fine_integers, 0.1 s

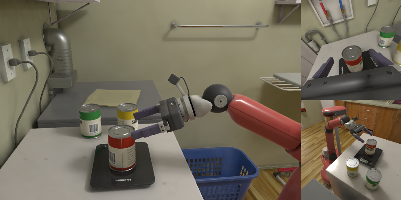R 470 179 996, 89 30 -34, 32 -95 0, 110. Camera 251 751 1284, 29 -90 -34, -95 -31 1
47022,17925,99575,-23977,-3949,-16847,11000

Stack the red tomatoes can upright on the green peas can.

49768,18654,96442,-23982,-3962,-16834,11000
